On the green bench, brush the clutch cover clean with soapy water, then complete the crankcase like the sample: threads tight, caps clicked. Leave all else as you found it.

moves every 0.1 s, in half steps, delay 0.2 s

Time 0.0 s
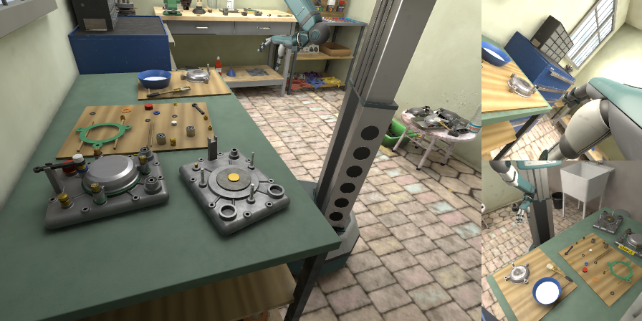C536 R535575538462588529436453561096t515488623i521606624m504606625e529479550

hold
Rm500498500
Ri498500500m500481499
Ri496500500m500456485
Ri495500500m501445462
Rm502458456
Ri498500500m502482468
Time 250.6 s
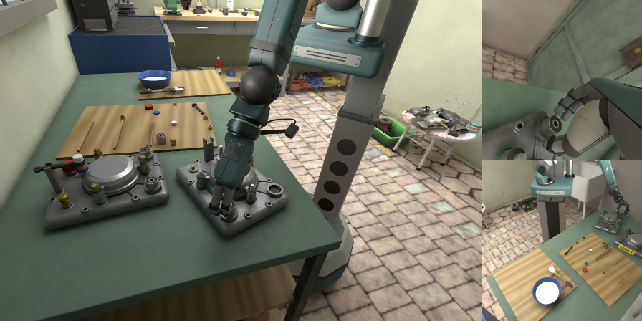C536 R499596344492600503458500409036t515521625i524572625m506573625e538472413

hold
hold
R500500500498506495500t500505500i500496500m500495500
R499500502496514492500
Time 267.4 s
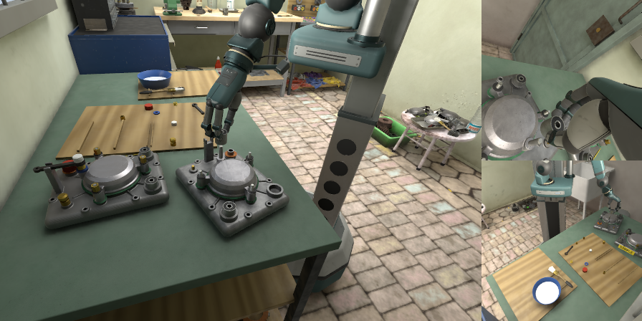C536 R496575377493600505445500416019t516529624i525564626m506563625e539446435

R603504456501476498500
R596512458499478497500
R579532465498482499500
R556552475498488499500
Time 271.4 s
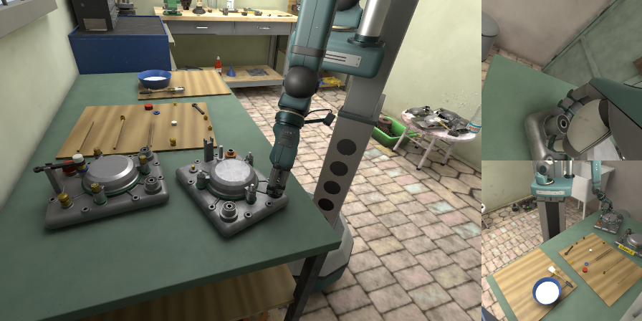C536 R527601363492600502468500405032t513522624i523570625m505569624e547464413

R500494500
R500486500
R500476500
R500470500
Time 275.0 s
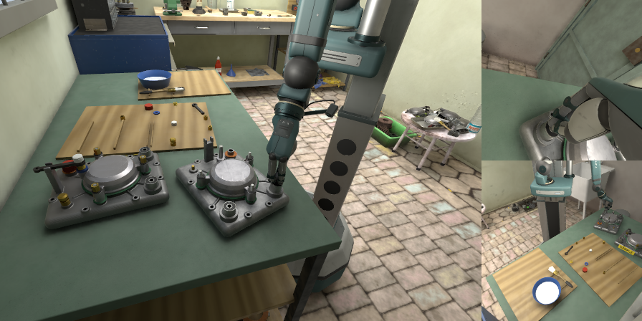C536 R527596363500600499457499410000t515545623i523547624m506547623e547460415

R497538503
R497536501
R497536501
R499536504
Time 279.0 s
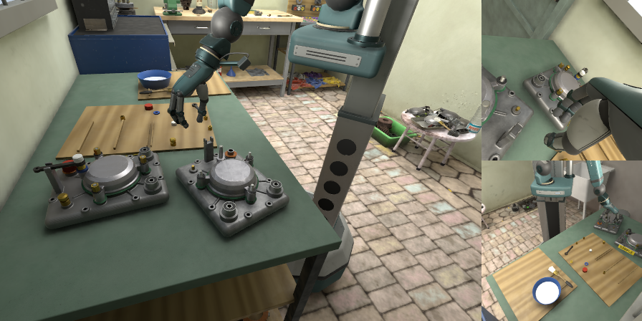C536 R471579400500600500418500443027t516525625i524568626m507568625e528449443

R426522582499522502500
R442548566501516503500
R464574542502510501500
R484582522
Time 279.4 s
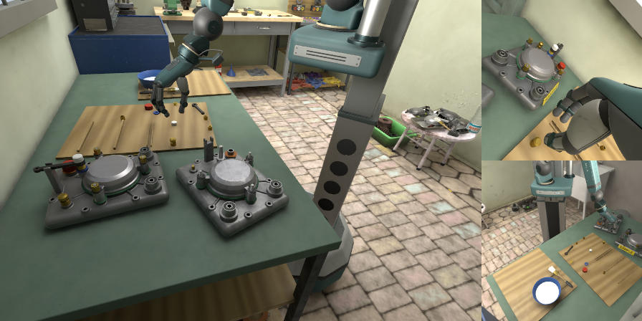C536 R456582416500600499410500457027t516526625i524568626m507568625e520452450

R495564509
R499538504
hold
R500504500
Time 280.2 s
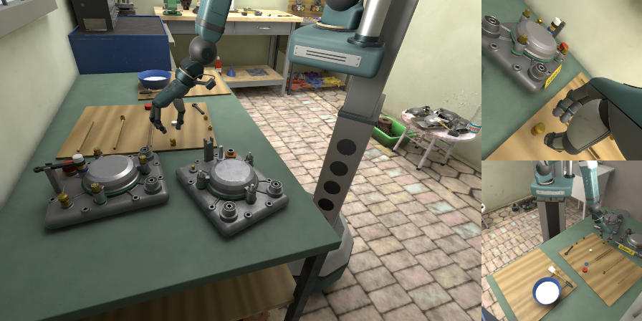C536 R453598420500600500409500460027t516526625i524568626m507568625e510464450

R506530489
R505534491499498502500
R502530494
R501522496
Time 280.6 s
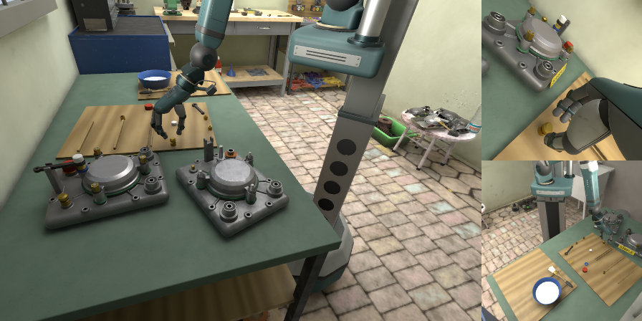C536 R454602419500600500409500459027t516526625i524568626m507568625e509467448

R501512498
R502504501
hold
hold
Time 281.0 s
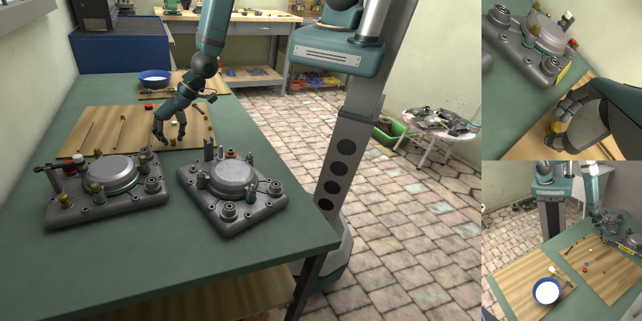C536 R454606418499600500409499458027t516526625i524568626m507568625e507472447

Rt500506500i500494500m500495500
hold
Rt500506500i500494500m500495500
Rt499506500i500494500m500495500
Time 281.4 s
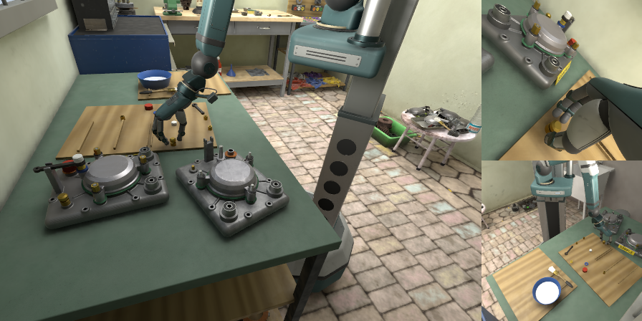C536 R454606418499600500409499458022t516528625i524565626m507566625e508472447

Rt499506500i500494500m500495500
Rt500506500i500493500m500495500
Rt501503499i499497499m500499500
Rt501509497i499496498m500497498
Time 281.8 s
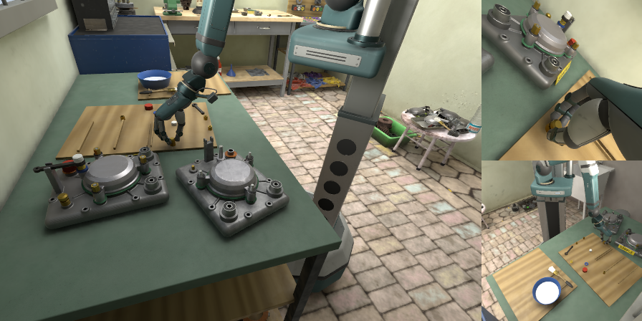C536 R454606418499600500409499458011t514533625i525559626m507560626e508472447

Rt502515495i498493497m499494497
Rt502519493i498491496m499493496
R500498500t502517494
R500488500t502517494i498490497m500492497
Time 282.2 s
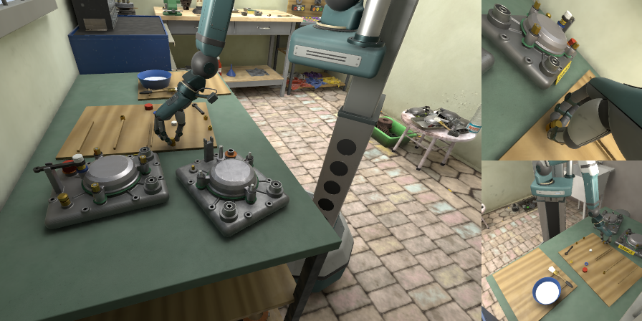C536 R454606418499600500409499458009t515535625i524558626m506560625e508472447

R500476500
R500468500
R500468500
R500480500
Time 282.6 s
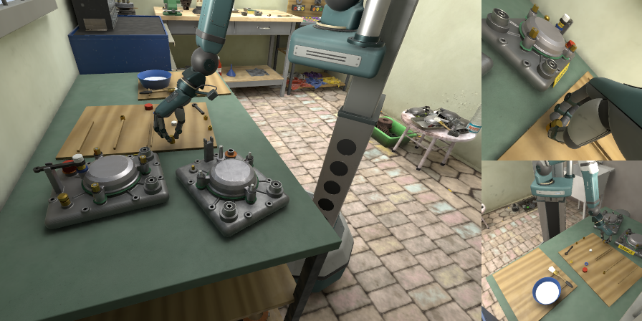C536 R454603418499600500409499458008t515536624i525558626m506560625e508470447

hold
R502500501501500498500
hold
hold
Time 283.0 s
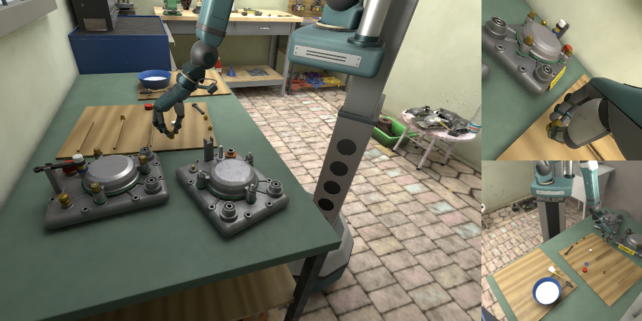C536 R454600418499600500409499458008t515536624i525557626m506560625e510466448

R500484500
R500466500
R500436500
R501414498
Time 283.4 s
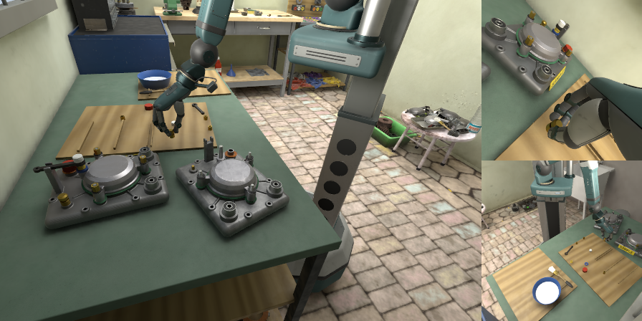C536 R454598418500600500409500458008t515536624i525557626m506560625e510465448

R509404486500496500500
R520414467500492500500
R536446441500486500500
R546478419500480500500
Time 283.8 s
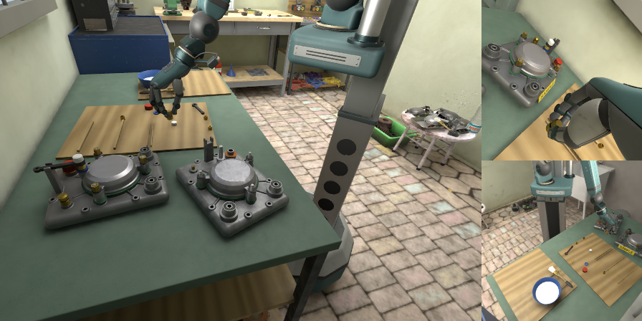C536 R455581416500600500410500457008t515536624i525557626m506560625e518454451

R553498406500478500500
R556502403500478500500
R557504406501478498500
R553508411500480500500
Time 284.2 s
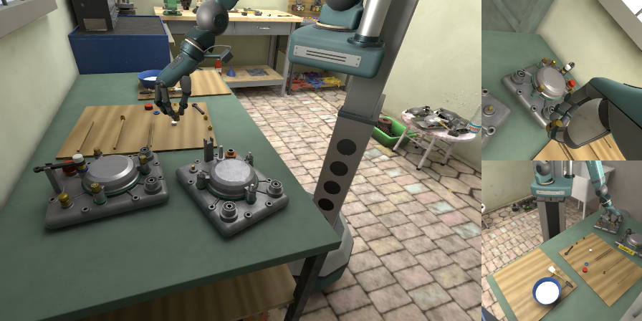C536 R464576400499600500417499445008t515536624i525557626m506560625e525449446

R544526426500484500500
R533548444498488499500
R520562467
R512564485500496500500
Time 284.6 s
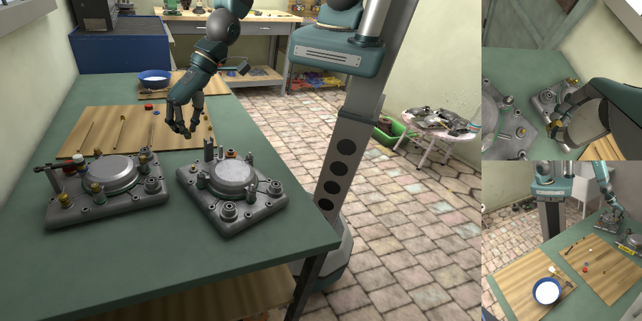C536 R474580384500600500425500434008t515536624i525557626m506560625e529452437

R504554495
R503542499
R500522500
hold
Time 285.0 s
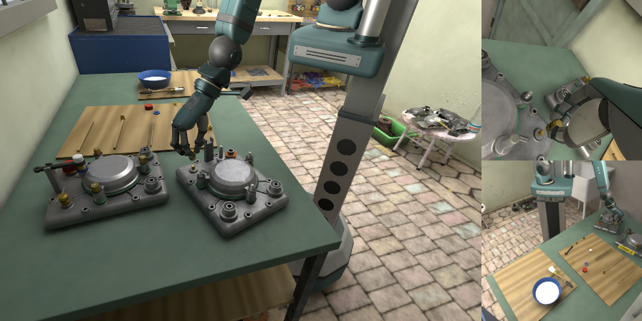C536 R476592380500600500427500432008t515536624i525557626m506560625e525461431

R500498500
hold
R500500500497502501500
R501508503493504502500
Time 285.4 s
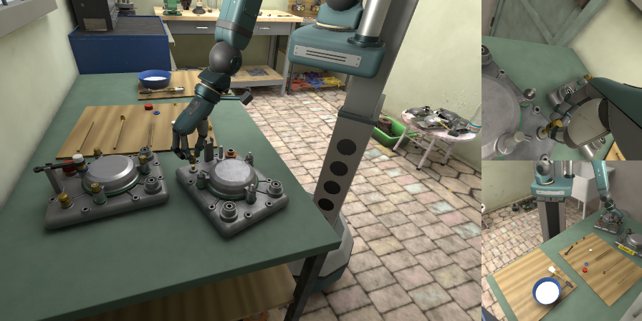C536 R476594380500600500427500432008t515536624i525557626m506560625e524463430

R503516503490506505500
R501516503
R499514502
R500510500
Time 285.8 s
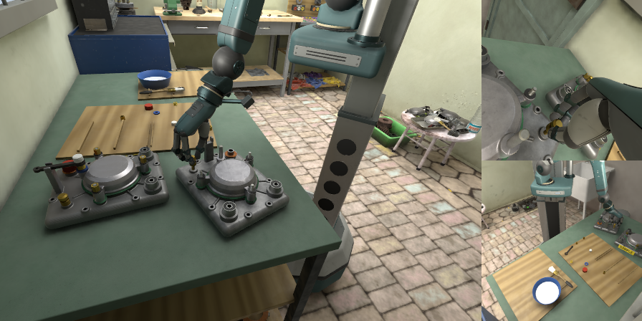C536 R476596380498600495425495434008t515536624i525557626m506560625e524464430

R500508500
hold
R500502500
hold
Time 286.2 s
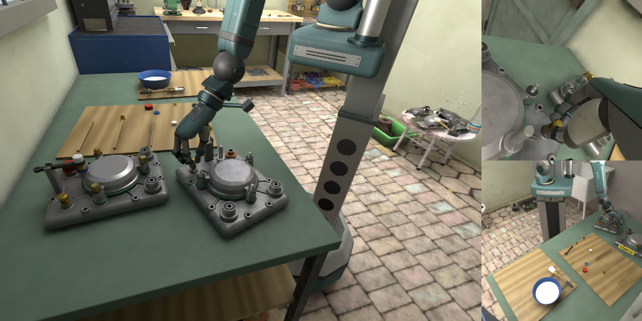C536 R476598381498600495425495435008t515536624i525557626m506560625e523466429

hold
R500504500
R500506500t503516495i497490496m500491496
R500508500
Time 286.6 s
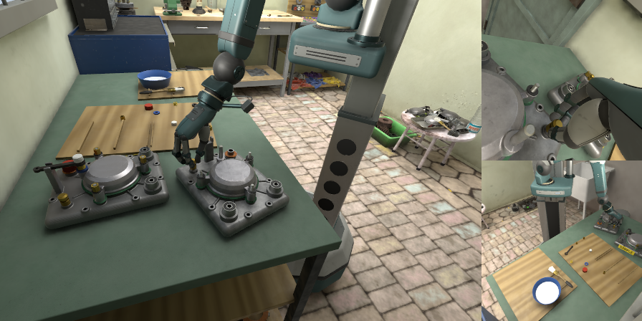C536 R476598381498600495425495435008t515536624i525557626m506560625e523466429

R500508500
hold
hold
hold
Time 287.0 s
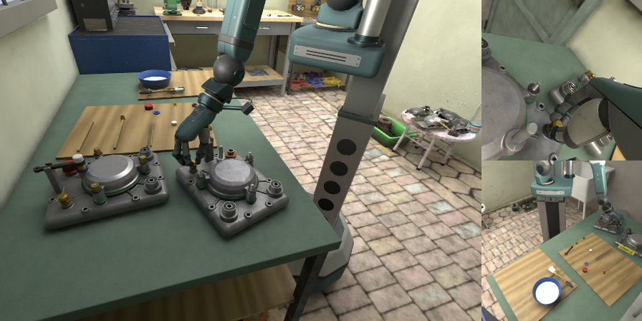C536 R476599381497600495425495435008t515535625i524557626m507559625e522468428

hold
Rt502513496i498493497m499494497
Rt500504499i499498499m500498499
Rt500499500i500501500m500501500
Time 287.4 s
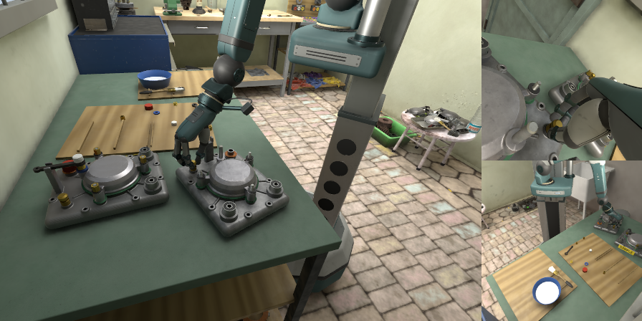C536 R476600381497600495425495435008t515535625i524557626m507559625e522468428

Rt500497500i500503500m501503500
Rt500495500i500505500m500505500
Rt500492500i500510500m500509500
Rt500494500
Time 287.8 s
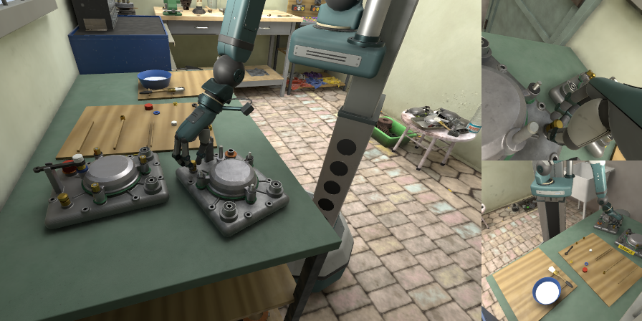C536 R476600381498600495425495435013t515532625i524559626m507561625e522468428

Rt500497500i500504500m500502500
hold
Ri499499500
R500498500
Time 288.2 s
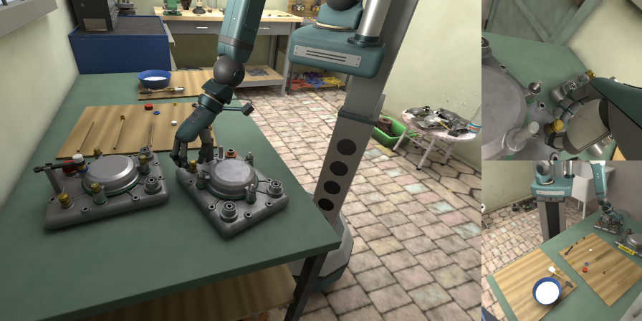C536 R476600381497600495425495435027t515526625i524568626m507568625e522468428

R500488500
R500478500
R500474500
R500476500
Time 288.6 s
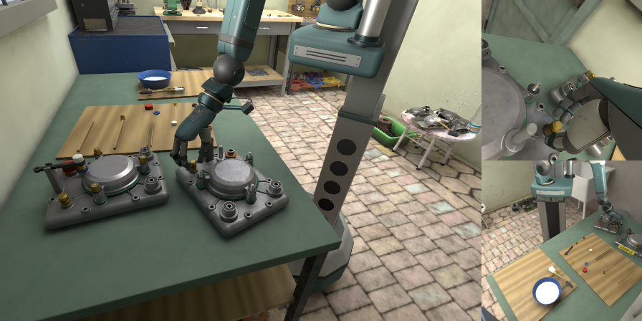C536 R476599380497600495425495435026t515526625i524567626m507567625e522467428

R500484500
hold
hold
hold
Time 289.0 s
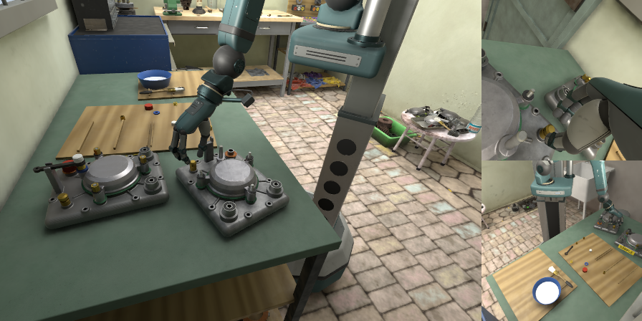C536 R476594380497600495425495435026t515526625i524567626m507567625e524464430

R499500502505498498500t500507499i500494499m500495500
R497500501510496495500
R497498501508496496500i500495500m500495500
Rt500504500i500496500m500495500
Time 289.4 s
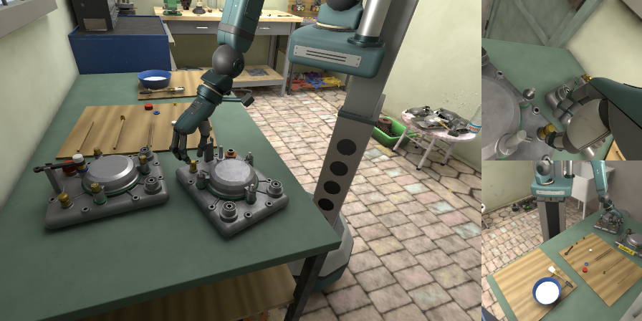C536 R476595381499600497425497434020t515529625i524564625m507565625e524464430

Rt500503500i500496500m500495500
Rt500503500i500495500m500495500
Rt500504500i500496500m500495500
Rt500504500i500496500m500495500
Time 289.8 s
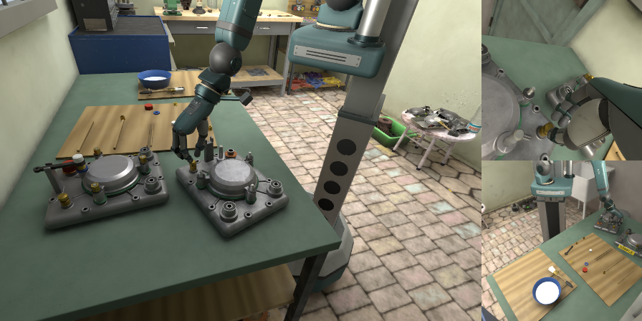C536 R476594381500600500426499433009t515534624i524559625m507558625e524463430

Rt500504500i500495500m500495500
Rt500504500i500495500m500496500
Rt500504500
Ri500499500m500499500
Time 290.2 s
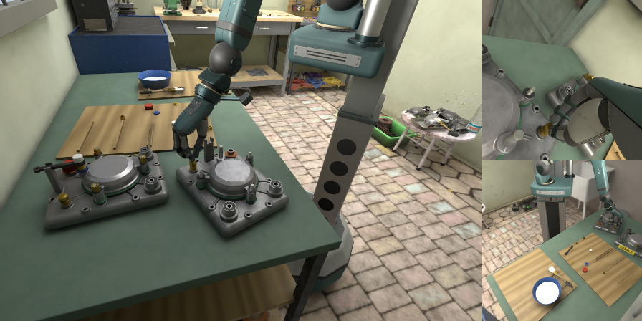C536 R476594381500600500426499433000t515539624i524553626m507552625e524463430

Rt501508498i499496499m499495498
Rt502520491i497489495m498489494
R500502500t504529485i496485493m498486491
R500508500t502520491i497490496m500491495
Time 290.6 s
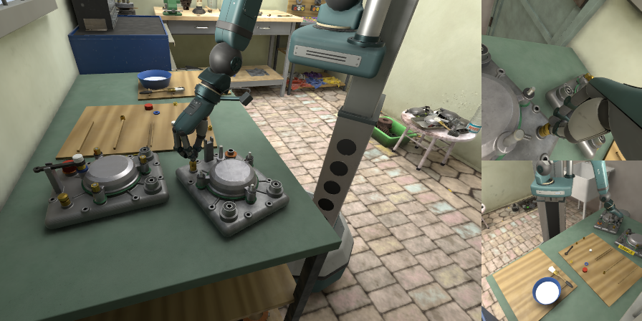C536 R476594381500600500426499433000t515542624i524551626m506550625e524463430

R500512500501500498500t502510496i498495498m501496498
R500514500t500500499i498499499m499500500
R501514503t499498500i500499500m498501501
R501516503t500502499i499497499m499499500
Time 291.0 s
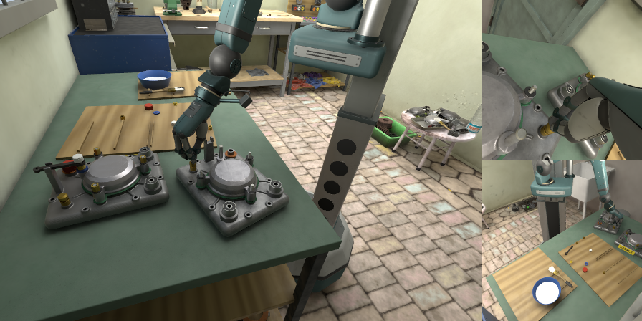C536 R475596381500600500426500433000t516545623i524550625m507549624e523464430

R501522503t502515493i497490496m499492496
R500524500t501513495i497492497m500495498
R500528500t501508498i497494498m501497499
R498530499t501503500i498496498m502500500
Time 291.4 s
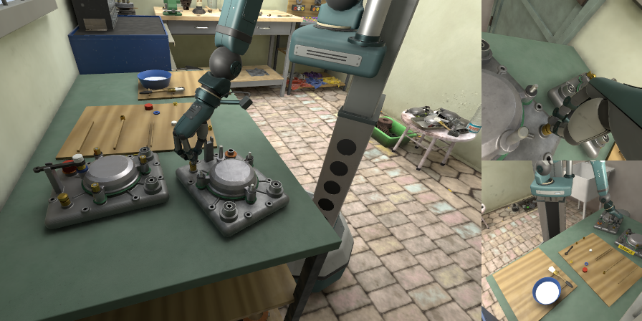C536 R476597381500600500426500433000t515544622i525551626m504547623e523465429

R498534499
R498534499
hold
hold
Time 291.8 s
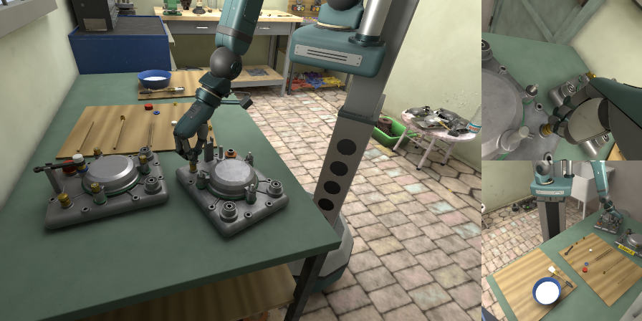C536 R476597381500600499426499433000t516544623i525552626m506547623e523466429

R498522499
R498510499
R498498499
R500488500
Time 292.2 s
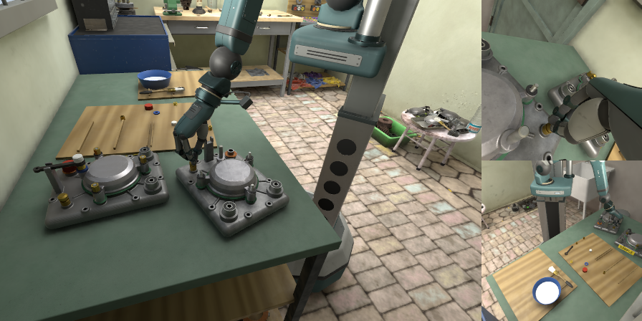C536 R476597381500600500426500433000t516544623i525552626m506547624e523466429

R500488500i498496499m500500499
Rt499505498i498496498m500499499
Rt499506498i498495498
Rt500507498i498494498m499497499
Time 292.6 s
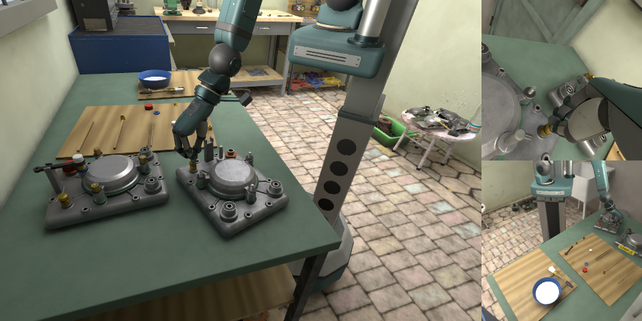C536 R476595381500600500426500433000t516544623i525551626m506548624e524464430

hold
Rt499501499i499499499m500502500
Rt499491501i501509501m501511501
Rt499484501i501513501m501517501
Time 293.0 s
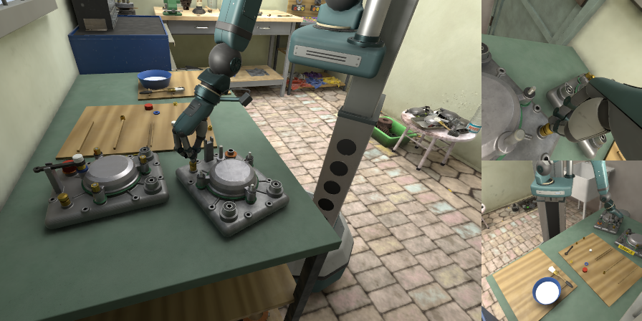C536 R476595381500600500426500433000t516545623i524551626m506548624e524464430

Rt499484501i501510500
Ri499507499
Rm500503500
hold
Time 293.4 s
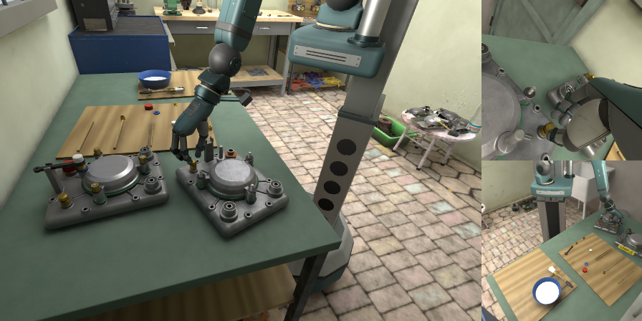C536 R476595381500600500426500433018t515531624i525563626m507564625e524464430

hold
hold
hold
R500502500
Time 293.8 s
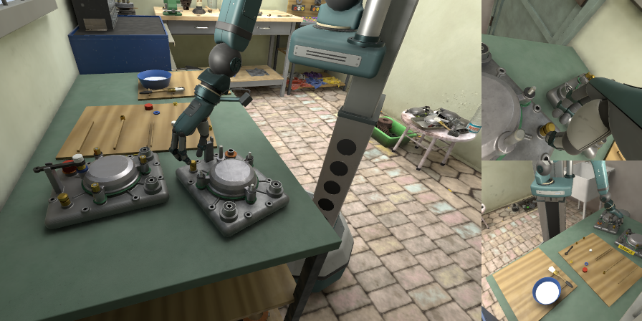C536 R476595381500600500426500433022t515528624i524565625m507566625e524464430

R500506500
R500512500
R500514500
R498516499
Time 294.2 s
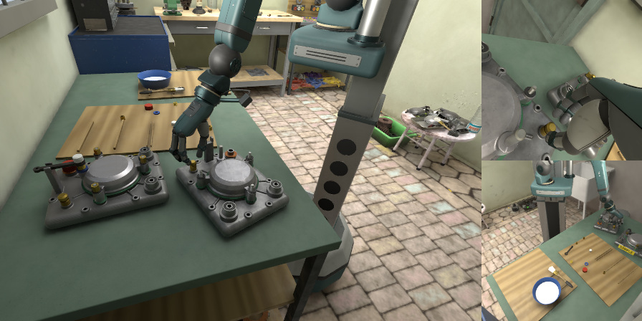C536 R476596381500600500426500433022t515528624i524565625m507566625e524464430

R498514499
R500514500
R500510500
hold
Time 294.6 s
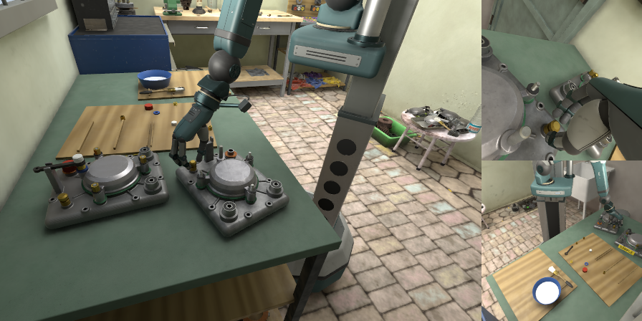C536 R475599381500600500426500433022t515528624i524565625m507566625e522467429

hold
hold
Rt500504500i500495500m500495500
hold
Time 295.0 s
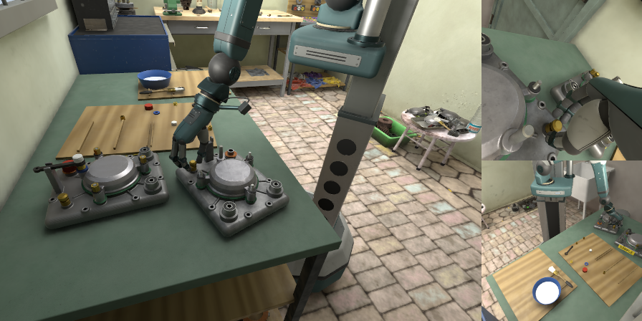C536 R475600380500600500426500433022t515528624i524565625m507566625e522468428

Rt500504500i500495500m500495500
Rt500503500i500495500m500495500
Rt500499500i500495500m500495500
Rt500498500i500494500m500495500
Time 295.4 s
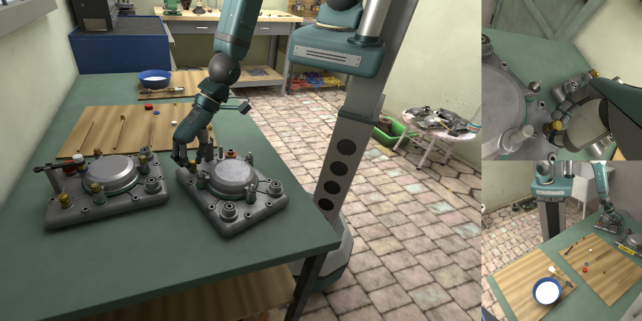C536 R475600381500600500426500433014t515531624i524560625m507560625e522468428

Rt500502499i499499499m500499499
hold
Rt500503500i499500499
hold
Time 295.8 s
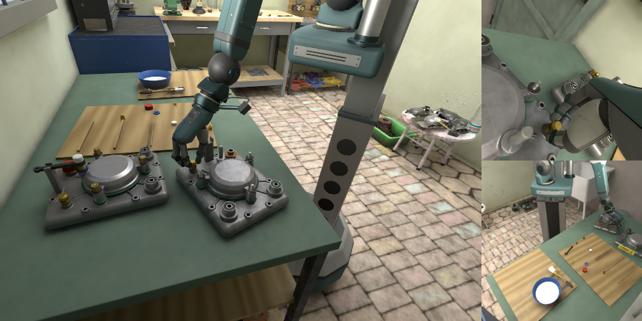C536 R475600380500600500426500433012t515531624i524558626m507558625e522468428

hold
hold
hold
hold
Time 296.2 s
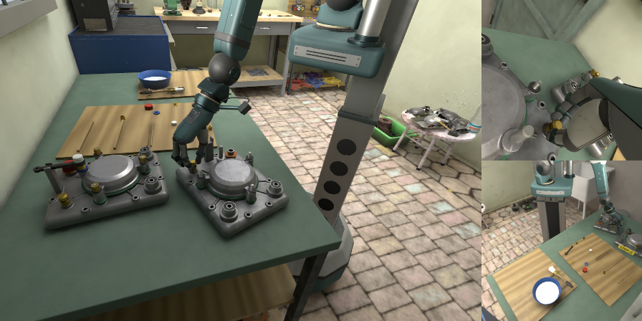C536 R475600380500600500426500433012t515531624i524559626m507559625e522468428

hold
R499498502
R499496502
R500494500
